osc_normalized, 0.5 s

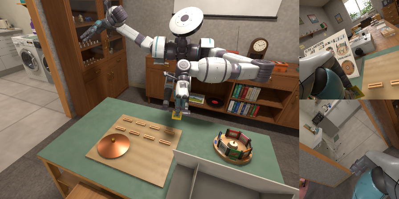R 489 -607 462, 86 -35 -37, -48 -78 -40, 119, tips 21 -14 152, 30 130 154, 6 130 155. L 778 7 145, 30 -3 -95, -94 -20 -29, 0, tips 21 -49 153, 25 -68 155, 9 -55 80. Base. Camera 1464 -16 648, -83 -16 -53, -19 98 0

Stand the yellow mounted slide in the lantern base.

[0.000, 0.000, 0.000, 0.000, 0.000, 0.000, -1.00, 0.000, 0.000, 0.000, 0.000, 0.000, 0.000, 0.000, 0.000, 0.000, 0.024, 0.756, 0.000, 0.038, 0.014, 0.454, 1.00, 0.000, 0.000, 0.000, 0.000, 0.000, 0.000, 0.000, 0.000, 0.000, 0.000, 0.000, 0.000]
